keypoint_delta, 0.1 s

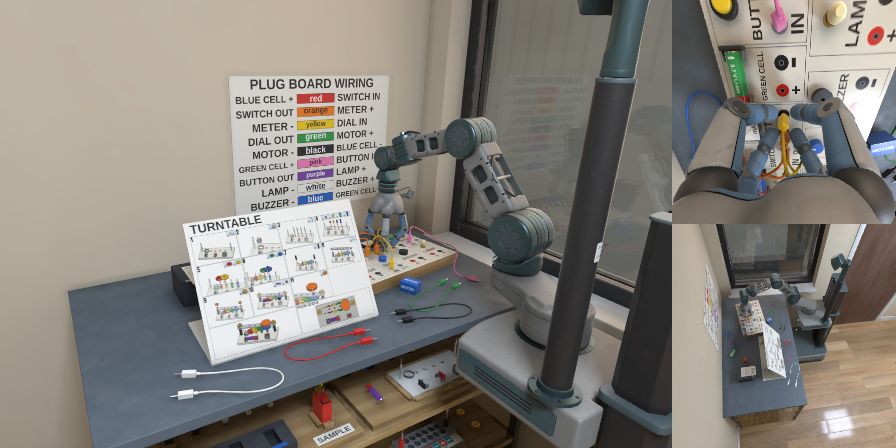R 162 540 1406, 0 100 0, -13 0 -99, 30, tips 0 -24 157, 25 0 158, 0 25 158, -24 0 157. Base. Camera 610, 1 33 94, 100 -2 0

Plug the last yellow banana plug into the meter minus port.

R500500500499500490501500510t500505500i495500500m500495500r505500500 B500500500
